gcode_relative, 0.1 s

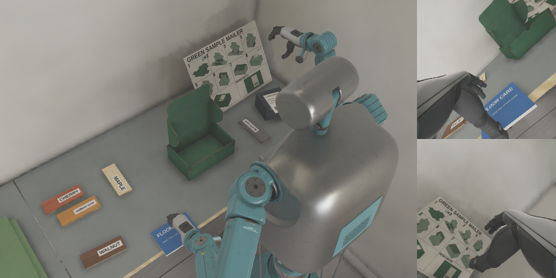R 523 -337 1180, 50 0 -87, 87 0 50, 72, tips 15 4 124, 21 90 125, 4 90 126. L 254 337 880, 35 0 -94, -94 1 -35, 90, tips 15 14 122, 21 -104 125, 4 -77 125. Base. Camera -362 713 2181, 51 -41 -75, -62 -79 1

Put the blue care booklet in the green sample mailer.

T2 G91 G1 X-0.1 Y0.1 Z-0.6 A-0.2 B-0.5 C0.0 S78.6
T2 M100 (thumb) 0.0 -7.0 2.0
T2 M100 (index) 0.0 4.1 1.0
T2 M100 (middle) 0.0 3.1 0.1
